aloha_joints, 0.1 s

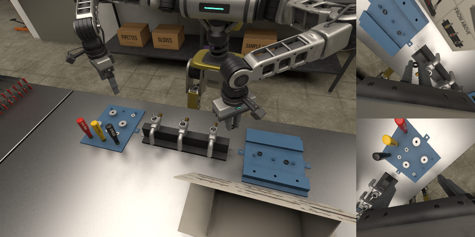R joints 119 56 -122 98 -75 80 -115, 454 -303 1056, 0 0 -100, -47 -88 0, 110. L joints 100 36 -106 92 -80 86 -84, 465 181 1013, -9 7 -99, 67 -73 -11, 15. Torso joints 477. Base. Camera 896 223 1498, -60 -33 -73, -40 91 -8
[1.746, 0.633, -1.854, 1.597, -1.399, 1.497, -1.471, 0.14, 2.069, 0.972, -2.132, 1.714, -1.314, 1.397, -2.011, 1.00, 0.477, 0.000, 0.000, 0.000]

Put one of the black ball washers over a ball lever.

[1.734, 0.606, -1.814, 1.560, -1.355, 1.509, -1.621, 0.00, 2.070, 0.972, -2.132, 1.714, -1.314, 1.397, -2.011, 1.00, 0.477, 0.000, 0.000, 0.000]
